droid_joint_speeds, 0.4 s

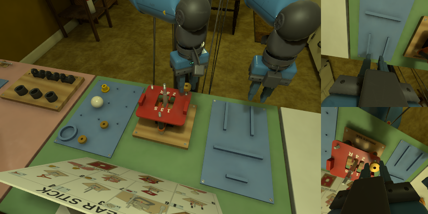R joints -49 3 96 0 -99 -166, 327 65 155, 0 -1 -100, -57 82 0, 29. L joints 15 -18 115 0 -96 -15, 312 276 147, 0 0 -100, -1 -100 0, 24. Torso joints 830. Base. Camera 738 123 558, -59 -22 -77, -28 96 -6

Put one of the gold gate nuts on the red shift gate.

[0.00, 0.01, -0.04, 0.00, 0.03, -0.01, 0.79, 0.00, 0.00, 0.00, 0.00, 0.00, 0.00, 0.75, 0.000, 0.000, 0.000, 0.000]
